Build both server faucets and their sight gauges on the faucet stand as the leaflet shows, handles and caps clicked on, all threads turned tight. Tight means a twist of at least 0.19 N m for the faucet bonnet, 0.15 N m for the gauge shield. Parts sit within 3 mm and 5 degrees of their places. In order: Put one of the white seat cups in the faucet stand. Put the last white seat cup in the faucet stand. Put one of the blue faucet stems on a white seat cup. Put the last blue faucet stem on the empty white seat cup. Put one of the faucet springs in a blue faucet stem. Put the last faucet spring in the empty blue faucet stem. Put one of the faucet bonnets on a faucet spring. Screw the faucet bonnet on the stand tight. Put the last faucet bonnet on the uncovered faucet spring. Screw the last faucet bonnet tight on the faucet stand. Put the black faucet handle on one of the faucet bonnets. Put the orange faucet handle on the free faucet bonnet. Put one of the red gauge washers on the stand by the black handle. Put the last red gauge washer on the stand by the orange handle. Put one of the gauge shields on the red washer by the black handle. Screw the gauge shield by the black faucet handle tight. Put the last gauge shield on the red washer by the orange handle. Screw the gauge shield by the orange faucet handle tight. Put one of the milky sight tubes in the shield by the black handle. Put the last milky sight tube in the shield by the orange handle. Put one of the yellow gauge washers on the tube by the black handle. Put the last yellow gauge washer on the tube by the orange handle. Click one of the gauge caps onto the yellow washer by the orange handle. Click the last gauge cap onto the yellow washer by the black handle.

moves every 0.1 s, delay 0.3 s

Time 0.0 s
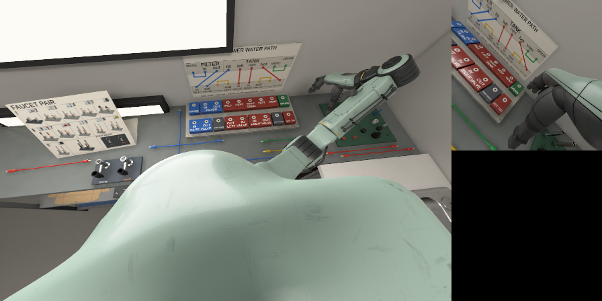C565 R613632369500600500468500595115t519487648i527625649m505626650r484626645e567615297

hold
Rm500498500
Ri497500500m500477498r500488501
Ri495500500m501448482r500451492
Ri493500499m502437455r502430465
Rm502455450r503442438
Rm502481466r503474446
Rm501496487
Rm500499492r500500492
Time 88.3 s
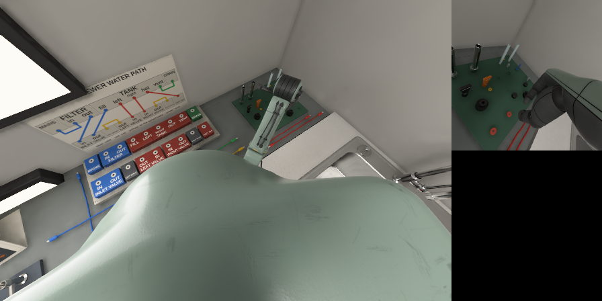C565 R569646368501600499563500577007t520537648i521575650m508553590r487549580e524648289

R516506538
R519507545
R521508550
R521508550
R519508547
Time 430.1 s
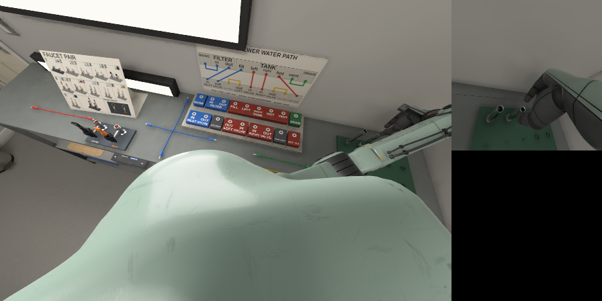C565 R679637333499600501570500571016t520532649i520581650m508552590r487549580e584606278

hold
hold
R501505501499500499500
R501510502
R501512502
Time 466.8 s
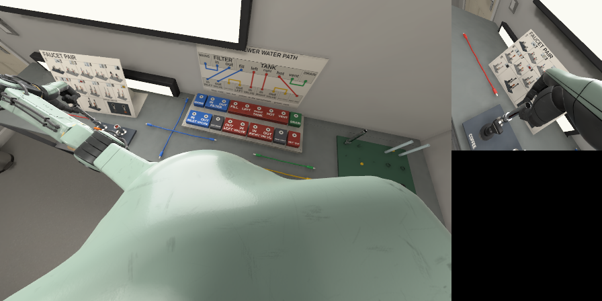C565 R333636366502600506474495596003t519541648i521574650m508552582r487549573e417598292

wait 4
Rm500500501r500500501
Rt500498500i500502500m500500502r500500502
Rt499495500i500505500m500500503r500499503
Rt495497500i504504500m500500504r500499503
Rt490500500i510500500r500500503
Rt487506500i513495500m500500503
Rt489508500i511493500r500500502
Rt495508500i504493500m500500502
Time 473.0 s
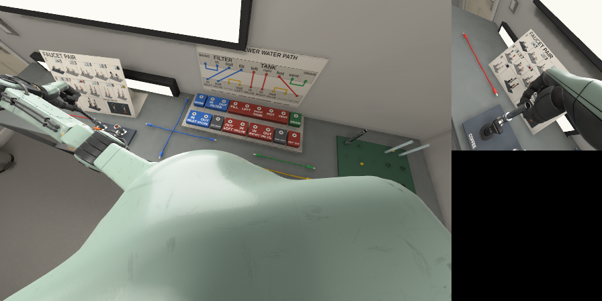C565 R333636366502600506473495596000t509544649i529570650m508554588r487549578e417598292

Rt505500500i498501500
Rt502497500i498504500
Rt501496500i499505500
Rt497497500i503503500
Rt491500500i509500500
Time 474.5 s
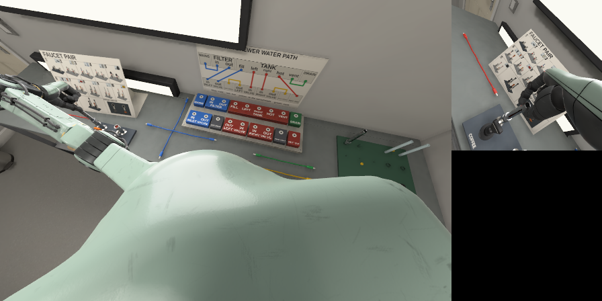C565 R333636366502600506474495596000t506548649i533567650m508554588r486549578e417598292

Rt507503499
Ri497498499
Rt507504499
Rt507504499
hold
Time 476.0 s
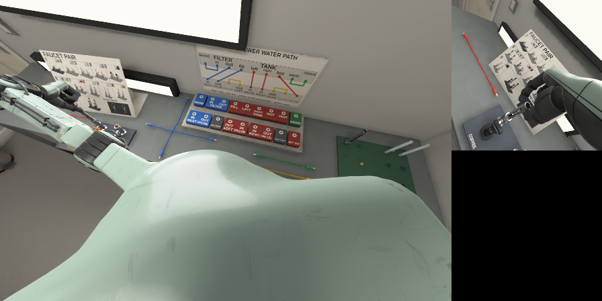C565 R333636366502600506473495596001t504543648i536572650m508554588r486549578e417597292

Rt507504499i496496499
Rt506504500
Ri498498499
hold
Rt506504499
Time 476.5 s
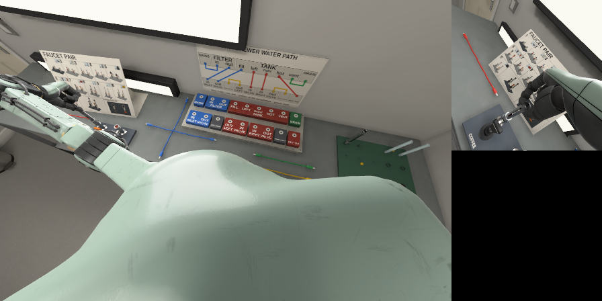C565 R333636366502600506473495596000t506547648i533567650m508554588r486549578e417598292

hold
hold
hold
hold
Rt504505499
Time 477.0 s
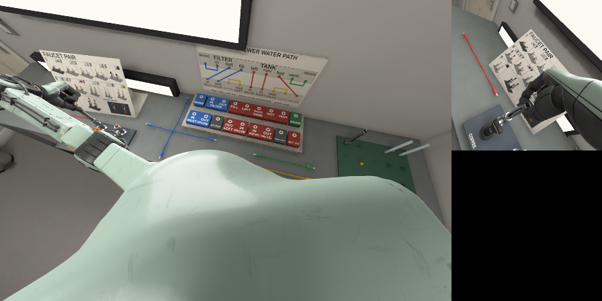C565 R333636366502600506473495596000t507546648i532568650m508554588r486549578e417598292

Rt500502500i501500500
Rt497498500i504504500
Rt498497500i504505500
Rt502495500i499507500
Rt508493500i493507500
Rt512494500i489506500
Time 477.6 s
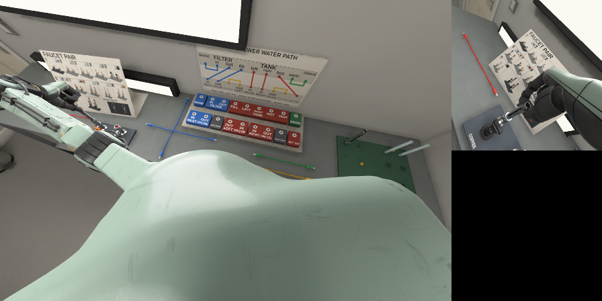C565 R333636366502600506473495596000t506545648i533569650m508554588r486549578e417598292

Rt501500500i499500500
Rt499500500i499499500
Rt505497500i494500500m500499501r500499501
hold
Rt506505500
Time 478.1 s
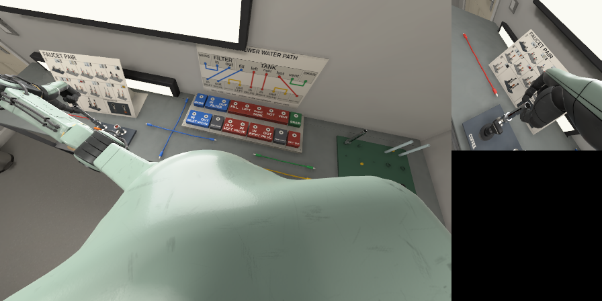C565 R333636366502600506474495596008t514538648i527578650m508554588r486549578e417597292

Rt502505500i499497500
hold
Rt500499500i500497500
Ri500496500
Rt500504499i500497499
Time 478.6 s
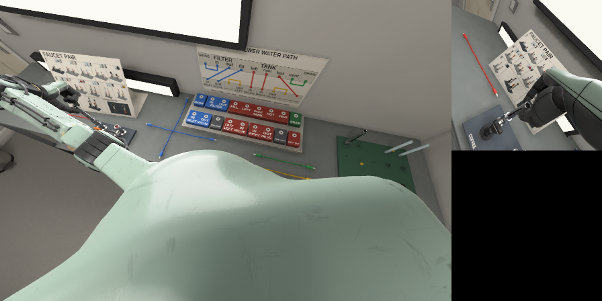C565 R333636366502600506474495596006t519540649i521577650m508553589r487548579e417597292

Rt501511497i501492497m500500497r500500497
Rt502516495i502487495m500499496r500500496
hold
Rm500500496r500500497
Rm500500496r500500497
Rm500500496r500500497
Rm500500496r500501497
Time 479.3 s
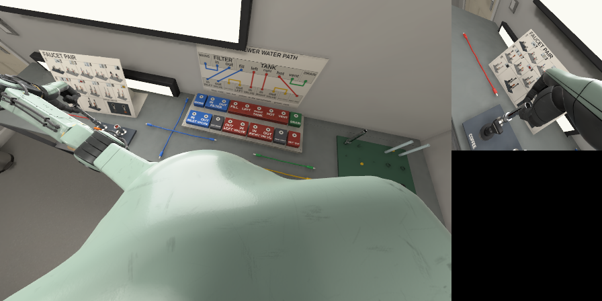C565 R333636366502600506474495596002t520542648i521573649m508552586r487548576e417598292

Rm500500496r500501497
hold
Rm500501497r500501497
hold
hold
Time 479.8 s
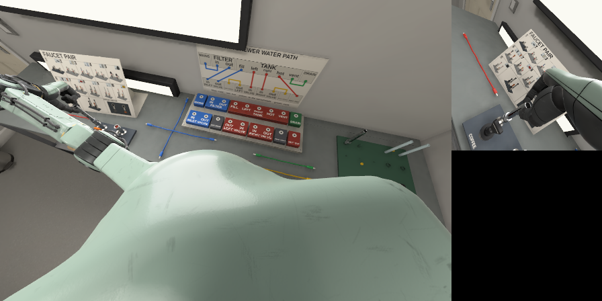C565 R333636366502600506474495596002t520542648i521573649m509552579r487549571e417598292

Rm500501499r500502499
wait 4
Rm500500501r500500501
Rt500500499i500500499m500500502r500499502
Rt499495500i500505500m500500503r500499503
Rt495496500i504504500m500500503
Rt490500500i509500500m500500503r500500502
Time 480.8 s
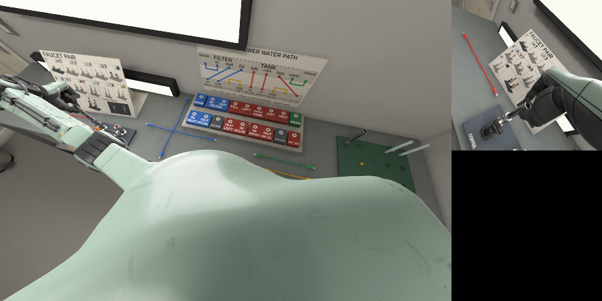C565 R333636366502600506474495596003t520542648i521574649m509554576r486552568e417598292

Rt487505500i512495500r500500502
Rt489508500i510493500m500500502
Rt497509500i504492500m500500502r500500502
Rt506512499i497489498
Rt512514498i494486496
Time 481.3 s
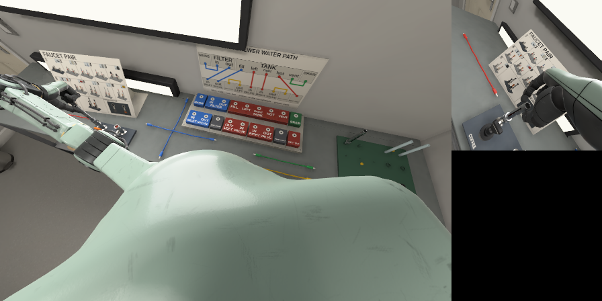C565 R333636366502600506473495596004t507541648i532574649m509554581r486551572e417597292

Rt515510499i495491497m500500501
Rr500499501
Rt514510497i496492496
Rt514511496i496491495
Rt513512495i495490495m500500501
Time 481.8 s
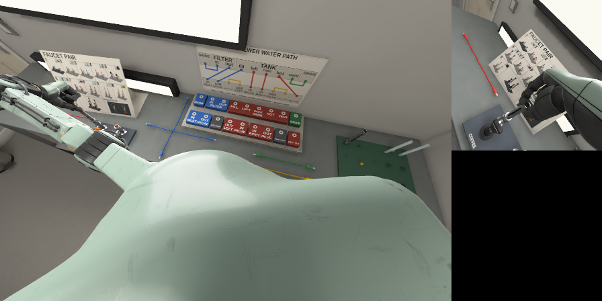C565 R333636366502600506473495596000t508547649i531567649m509554583r486551573e417598292

Rt513514495i495488495
Rt513515495
Rt513516494i498486495
hold
Rt505500500i497501500
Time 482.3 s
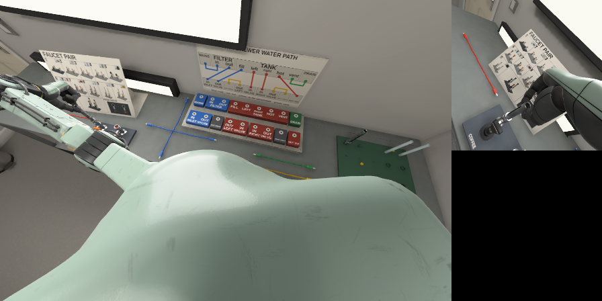C565 R333636366502600506473495596001t513543649i525571649m509554584r486550574e417598292

Rt503498500i498504500
Rt501496500i499505500
Rt498497499i501503499
Rt492499499i507501499
Rt487504500i512497500r500500501
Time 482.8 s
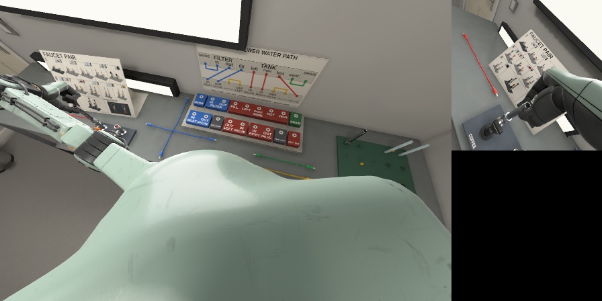C565 R333636366502600506473495596006t520540649i521575650m509554584r486550574e417598292

Rt486507500i512493500
Rt492509500i507492500
Rt502511499i500490498
Rt510514498i495487496
Rt513514497i494486495
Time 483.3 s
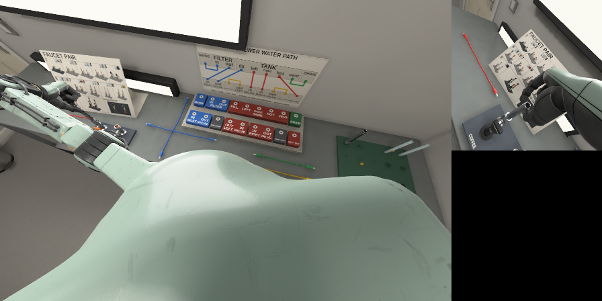C565 R333636366502600506473495596002t506542648i534572649m509554584r486550575e417597292

Rt514509499i496492498
Rt514509498i496492497
Ri495491496
Rt514511496
Rt515513495i495490495
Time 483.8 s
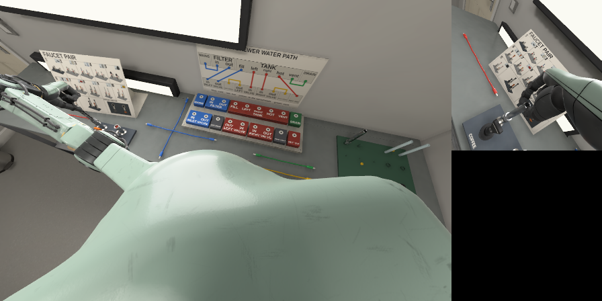C565 R333636366502600506473495596000t508547649i532567649m509554584r486550575e417598292

Ri495489495
Rt516515495
hold
hold
Rt511498500i497504500
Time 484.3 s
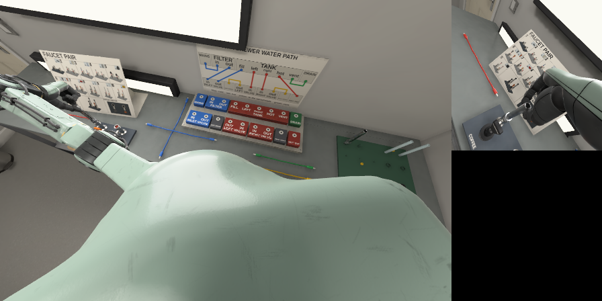C565 R333636366502600506473495596000t510544648i525570649m509554584r486550575e417598292

Rt511495500i497507500
Rt509495500
Rt497498500i504503500
Rt489502500i510499500
Rt485506500i513494500
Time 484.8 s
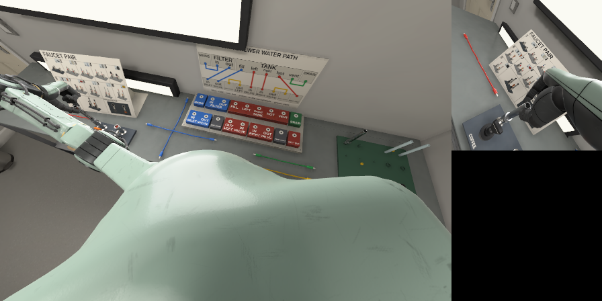C565 R333636366502600506473495596007t520539648i521576649m509554584r486550575e417598292

Rt489508500i510492500
Rt498509500i503491499
Rt507513499i496488497
Rt512515498i493486496
Rt514510498i495492497
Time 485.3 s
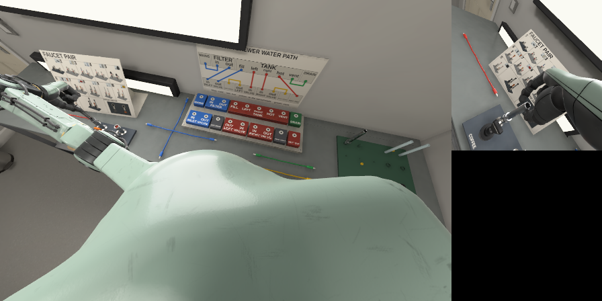C565 R333636366502600506473495596000t505544648i535571649m509554584r486550575e417598292

hold
Rt514510497i496492496
Rt514512496
Ri496491496
Rt514514495i495490495
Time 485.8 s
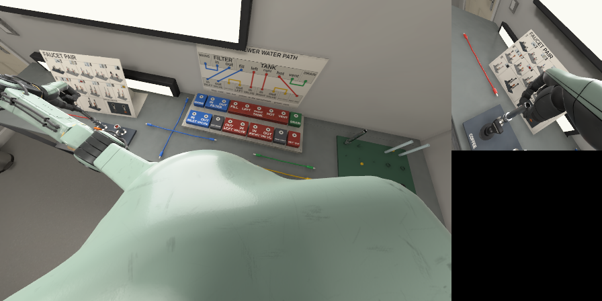C565 R333636365502600506473495596000t509546649i531567649m509554584r486550575e417598292

Rt515515495
Rt515516494
Ri499489496
Rt499510496i500491497
Rt496498500i499499499
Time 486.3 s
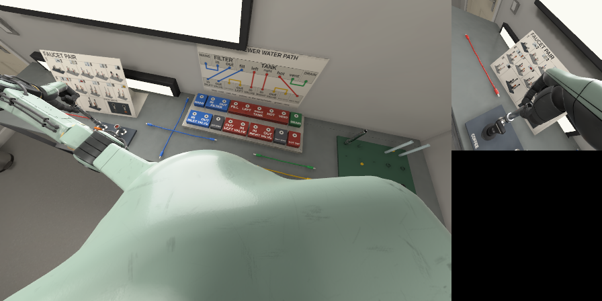C565 R332636365502600506473495596000t521546648i524568648m509554584r486550575e418597292

Rt495488502i498509501
Rt495486502i497511501
hold
Rt497495501
Rt498499500i501501500
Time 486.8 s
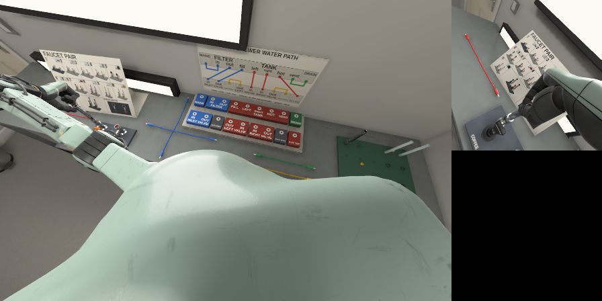C565 R332636365502600506473495596000t524545647i522573648m509554584r486550575e417597292

R498501499
Rt501500500i500499500m500500501
R500499499t499498501i499498501m499499505r500499503
Rr500498505
R501500501m499499504
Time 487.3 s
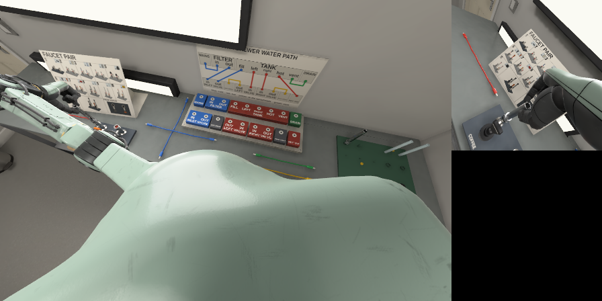C565 R333636365502600506473495596009t520538648i522578649m509554584r486550575e417597292

Rt500494500i499505500
Rt500493500i499507500
hold
hold
hold
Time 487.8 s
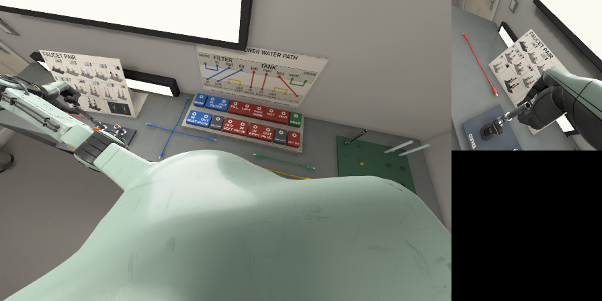C565 R333636366502600506474495596014t519533649i520579650m508553590r487548580e417597292

hold
R500496500
R500487500
R500483500499496500500
R501488500498486500500
R502493501498478500500
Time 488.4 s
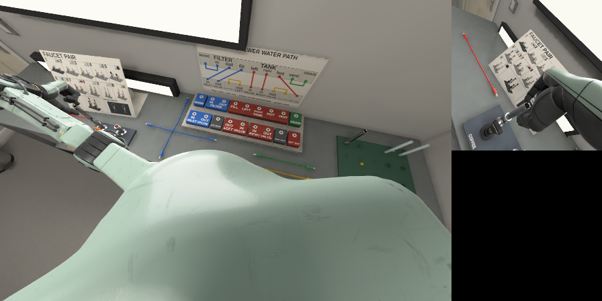C565 R333635366502600506473495596020t519529649i520583650m508553590r487548580e417597292

R502496502497476500500
R501495502497476500500
R501496501497476501500
R500496500497480501500
R501498501498490501500
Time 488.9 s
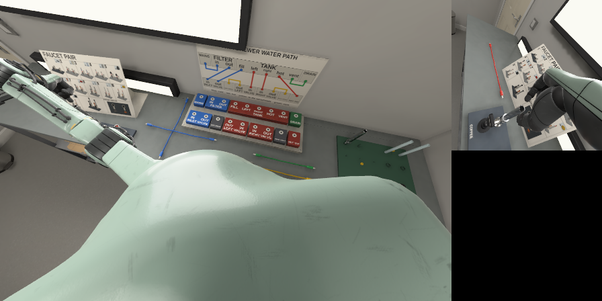C565 R333629366501600503444498583020t519529649i520583650m508553590r487548580e420600296

R500499501
R500501500500500500500
hold
Rt500499500i500502500
Rt500491502i501511502m500500511
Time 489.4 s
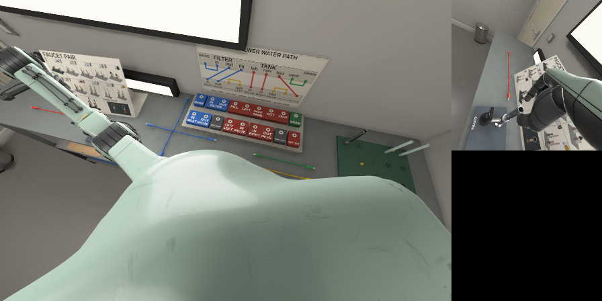C565 R333628366500600500426500568020t519529649i520583650m508553590r486548580e424600301

Rt500477502i501524502m499509534
Rt500466500i505533500m498540554
Rt501469497i507526498m500566545
Ri506516497m502555522
Rt500492498i506507498m502533503
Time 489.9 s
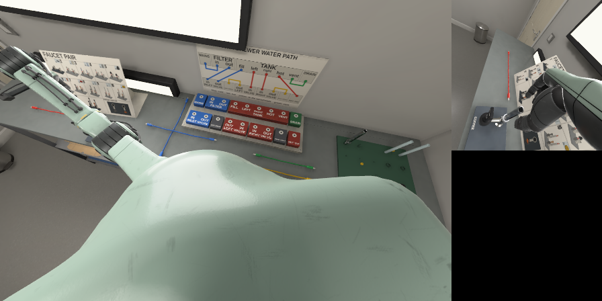C565 R333628366500600500426500568047t519513651i521602652m507556616r487548580e424600301

Rm501514499
hold
Rt500501500i501499500m500497500
R500501500t500504501i500496500m500492500
R500502500t500507501i500494499m500489500
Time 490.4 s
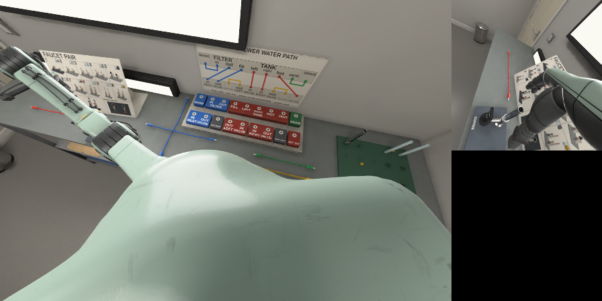C565 R333628366500600500427500568115t519487648i530623650m508624650r487548580e424600301

R501503500t500510501i500494499m500489501
R501502500t500511500m500489500
R500502500t500510500i500495499m500489500
R500502500t500510500i500493500m500490500
R500502500t500510500i500490500m500490500
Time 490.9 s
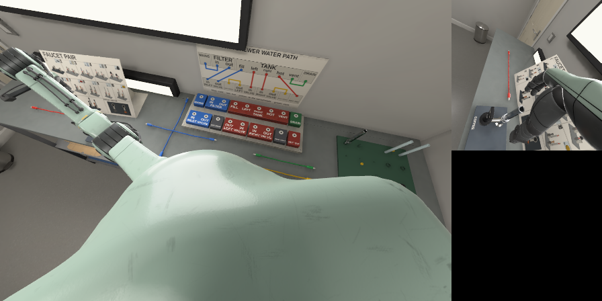C565 R333629366500600500427500568096t519497649i530612651m508611650r486548580e424600301

R500502500t500511500i500489500m500489500
R500502500t500510500i500490500m500489500
R501503500t500510500i500491500m500489500
R500503500t500510500i500490500m500489500
R500502500t500509500i500490500m500489500
